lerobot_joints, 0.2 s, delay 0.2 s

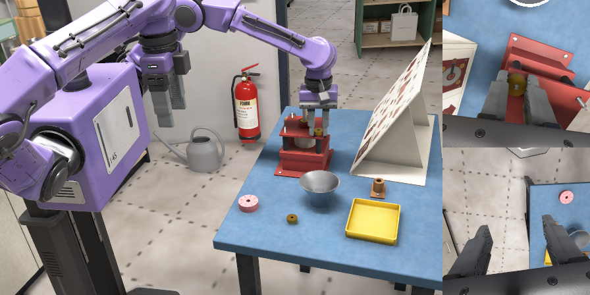R joints 154 45 71 110 95 128 -163, 340 -152 368, 0 0 -100, 0 100 0, 66. L joints 137 -7 -1 74 27 -74 112, 600 201 140, 0 0 -100, -100 1 0, 24. Torso joints 668. Base. Camera 634 -855 710, -24 83 -50, 97 22 -11
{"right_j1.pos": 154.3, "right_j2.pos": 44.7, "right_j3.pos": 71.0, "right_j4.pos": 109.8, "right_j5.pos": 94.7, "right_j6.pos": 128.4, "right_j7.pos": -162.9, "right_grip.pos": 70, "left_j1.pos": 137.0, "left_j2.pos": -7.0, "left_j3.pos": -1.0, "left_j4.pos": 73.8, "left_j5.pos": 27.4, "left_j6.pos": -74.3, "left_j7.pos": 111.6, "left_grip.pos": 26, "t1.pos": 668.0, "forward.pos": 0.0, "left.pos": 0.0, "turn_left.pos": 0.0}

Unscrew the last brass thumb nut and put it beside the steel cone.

{"right_j1.pos": 154.2, "right_j2.pos": 44.6, "right_j3.pos": 71.0, "right_j4.pos": 109.7, "right_j5.pos": 94.8, "right_j6.pos": 128.3, "right_j7.pos": -162.8, "right_grip.pos": 70, "left_j1.pos": 136.7, "left_j2.pos": -2.7, "left_j3.pos": 4.2, "left_j4.pos": 73.7, "left_j5.pos": 19.9, "left_j6.pos": -74.2, "left_j7.pos": 86.8, "left_grip.pos": 41, "t1.pos": 668.0, "forward.pos": 0.0, "left.pos": 0.0, "turn_left.pos": 0.0}
